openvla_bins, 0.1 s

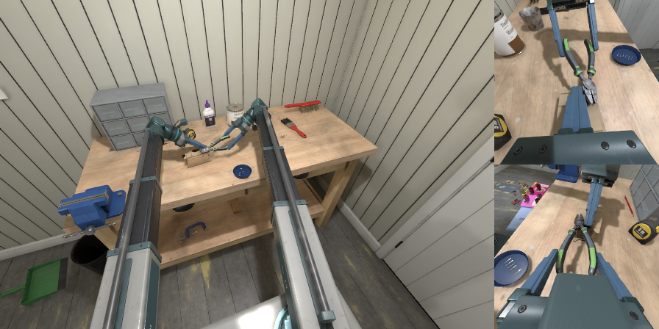R -106 -110 1018, -70 70 17, -46 -62 64, 73. L -216 -87 1004, 71 30 63, 34 64 -69, 0. Camera 1574, 0 -73 -68

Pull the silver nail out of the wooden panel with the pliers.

128 129 129 131 132 127 203 128 128 128 128 128 128 0
